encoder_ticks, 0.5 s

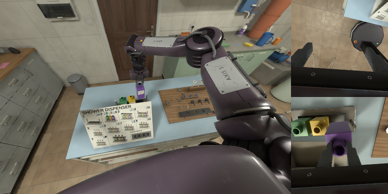R joints 103 14 -118 62 -74 23 140, 606 -128 265, -1 0 -100, -4 -100 0, 26. L joints 17 137 -17 112 -75 43 103, 326 487 456, 0 0 -100, 0 -100 0, 110. Torso joints 909. Base. Head -17 52. Camera 129 -18 753, 59 -19 -79, -30 -95 0
3224,2210,707,2750,1203,2311,3638,26,2240,3607,1850,3320,1191,2535,3220,110,909,0,0,2048,1850,2639

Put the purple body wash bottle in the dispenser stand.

3106,2173,698,2671,1275,2254,3654,0,2241,3607,1848,3320,1191,2536,3218,110,909,0,0,2048,1852,2639
